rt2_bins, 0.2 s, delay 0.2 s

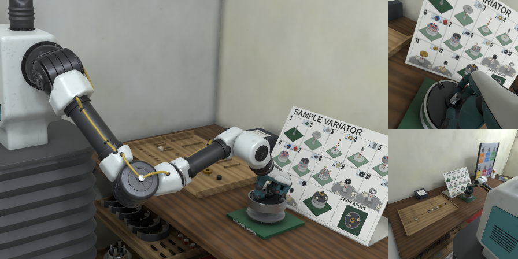R 521 -434 76, 5 21 -98, 99 -13 3, 14, tips 17 26 107, 17 65 108, 7 45 62, -10 43 56, -22 42 51. Base. Camera -526 -1453 761, 57 75 -32, 80 -59 4

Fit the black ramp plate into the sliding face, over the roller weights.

0 128 128 128 128 128 128 222 129 123 130 127 134 130 128 128 128 128 128 128 128 128 128 128 128 128
